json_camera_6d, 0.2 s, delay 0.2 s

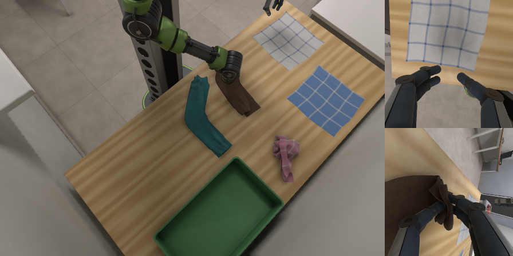R 177 -290 1075, 21 -52 83, 17 -82 -55, 2, tips 0 -15 144, 12 3 147, -12 4 147. L 375 -553 1093, 18 41 89, -73 67 -16, 30, tips 0 24 145, 12 -23 146, -12 -23 146. Base. Camera 1750, 1 -33 -94
{"right": {"position": [0.177, -0.290, 1.075], "rotation": [-0.962, -0.260, 0.086, 0.172, -0.817, -0.551], "gripper": 0.002, "thumb": [0.000, -0.015, 0.144], "index": [0.012, 0.003, 0.147], "middle": [-0.012, 0.004, 0.147]}, "left": {"position": [0.375, -0.553, 1.093], "rotation": [0.661, 0.620, -0.422, -0.728, 0.667, -0.159], "gripper": 0.030, "thumb": [0.000, 0.024, 0.145], "index": [0.012, -0.023, 0.146], "middle": [-0.012, -0.023, 0.146]}, "base": [0.000, 0.000, 0.000]}

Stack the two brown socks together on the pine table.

{"right": {"position": [0.177, -0.276, 1.078], "rotation": [-0.961, -0.262, 0.093, 0.199, -0.881, -0.430], "gripper": 0.000, "thumb": [0.000, 0.007, 0.133], "index": [0.012, -0.018, 0.136], "middle": [-0.012, -0.017, 0.136]}, "left": {"position": [0.375, -0.553, 1.093], "rotation": [0.661, 0.620, -0.422, -0.728, 0.667, -0.159], "gripper": 0.030, "thumb": [0.000, 0.024, 0.145], "index": [0.012, -0.023, 0.146], "middle": [-0.012, -0.024, 0.147]}, "base": [0.000, 0.000, 0.000]}
